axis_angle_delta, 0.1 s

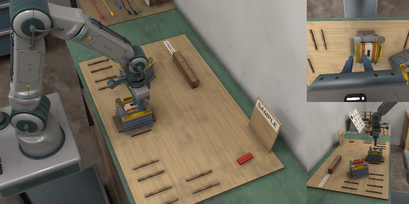R 418 -41 142, 0 0 -100, -7 100 0, 29. Base. Camera 143 -849 1138, 25 61 -76, 92 -39 -1

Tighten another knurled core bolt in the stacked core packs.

position: 0.9 0.0 0.0; rotation: 0.00 0.00 1.00 30.0
base: 0.0 0.0 0.0
